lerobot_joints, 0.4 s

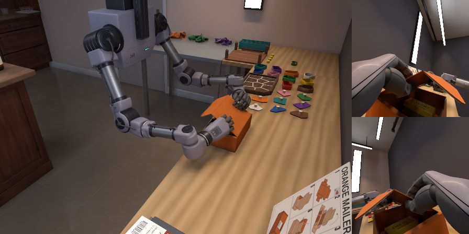R joints 22 9 79 107 -70 -41, 560 -68 950, -7 95 -29, 67 26 70, 4, tips 15 38 124, 21 55 124, 5 58 124, -12 60 121, -31 63 109. L joints 23 12 77 109 -72 -41, 559 92 948, -9 -95 -29, -67 27 -69, 6, tips 14 -38 123, 21 -58 124, 5 -61 125, -12 -62 122, -31 -61 109. Torso joints 439. Base. Camera 851 -1022 1551, -42 75 -51, 88 48 0
{"right_j1.pos": 21.7, "right_j2.pos": 9.1, "right_j3.pos": 78.8, "right_j4.pos": 106.5, "right_j5.pos": -69.9, "right_j6.pos": -40.7, "right_grip.pos": 4, "right_thumb_x.pos": 14.9, "right_thumb_y.pos": 37.5, "right_thumb_z.pos": 123.6, "right_index_x.pos": 21.2, "right_index_y.pos": 55.1, "right_index_z.pos": 123.9, "right_middle_x.pos": 5.0, "right_middle_y.pos": 57.5, "right_middle_z.pos": 124.4, "right_ring_x.pos": -11.9, "right_ring_y.pos": 59.7, "right_ring_z.pos": 120.9, "right_little_x.pos": -31.3, "right_little_y.pos": 62.5, "right_little_z.pos": 109.0, "left_j1.pos": 22.6, "left_j2.pos": 12.1, "left_j3.pos": 76.7, "left_j4.pos": 109.4, "left_j5.pos": -71.9, "left_j6.pos": -41.0, "left_grip.pos": 6, "left_thumb_x.pos": 13.7, "left_thumb_y.pos": -38.5, "left_thumb_z.pos": 123.2, "left_index_x.pos": 21.4, "left_index_y.pos": -57.9, "left_index_z.pos": 124.0, "left_middle_x.pos": 5.0, "left_middle_y.pos": -60.8, "left_middle_z.pos": 124.7, "left_ring_x.pos": -12.1, "left_ring_y.pos": -62.4, "left_ring_z.pos": 121.5, "left_little_x.pos": -31.1, "left_little_y.pos": -61.3, "left_little_z.pos": 109.2, "t1.pos": 438.7, "forward.pos": 0.0, "left.pos": 0.0, "turn_left.pos": 0.0}

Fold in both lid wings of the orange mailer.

{"right_j1.pos": 21.5, "right_j2.pos": 9.2, "right_j3.pos": 78.9, "right_j4.pos": 105.8, "right_j5.pos": -70.2, "right_j6.pos": -39.2, "right_grip.pos": 6, "right_thumb_x.pos": 14.9, "right_thumb_y.pos": 36.5, "right_thumb_z.pos": 123.6, "right_index_x.pos": 21.2, "right_index_y.pos": 56.2, "right_index_z.pos": 123.9, "right_middle_x.pos": 5.0, "right_middle_y.pos": 58.7, "right_middle_z.pos": 124.5, "right_ring_x.pos": -11.9, "right_ring_y.pos": 60.7, "right_ring_z.pos": 120.9, "right_little_x.pos": -31.2, "right_little_y.pos": 63.1, "right_little_z.pos": 109.0, "left_j1.pos": 22.4, "left_j2.pos": 12.1, "left_j3.pos": 76.8, "left_j4.pos": 109.1, "left_j5.pos": -71.9, "left_j6.pos": -40.2, "left_grip.pos": 8, "left_thumb_x.pos": 13.8, "left_thumb_y.pos": -37.5, "left_thumb_z.pos": 123.2, "left_index_x.pos": 21.4, "left_index_y.pos": -58.9, "left_index_z.pos": 124.0, "left_middle_x.pos": 5.0, "left_middle_y.pos": -61.8, "left_middle_z.pos": 124.8, "left_ring_x.pos": -12.1, "left_ring_y.pos": -63.4, "left_ring_z.pos": 121.5, "left_little_x.pos": -31.1, "left_little_y.pos": -62.6, "left_little_z.pos": 109.5, "t1.pos": 438.5, "forward.pos": 0.0, "left.pos": 0.0, "turn_left.pos": 0.0}
